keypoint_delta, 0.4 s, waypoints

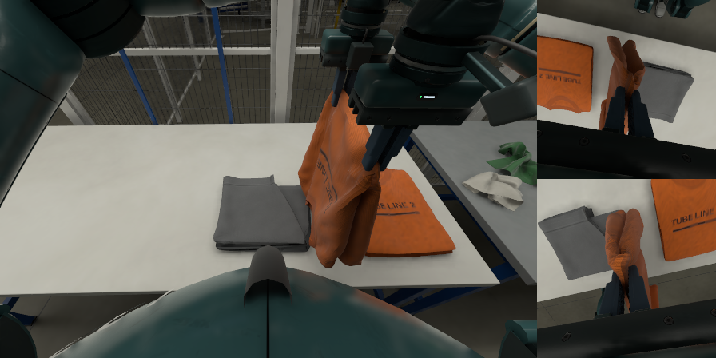R 151 216 420, -1 100 0, 100 1 -1, 8. L 151 202 216, 0 100 0, -100 0 1, 6. Base. Head 0 48. Camera 1423, 0 74 67, 100 0 0

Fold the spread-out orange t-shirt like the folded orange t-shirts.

R500500500504500500495499500 L500500500505499500496499500 B504572500 E500500
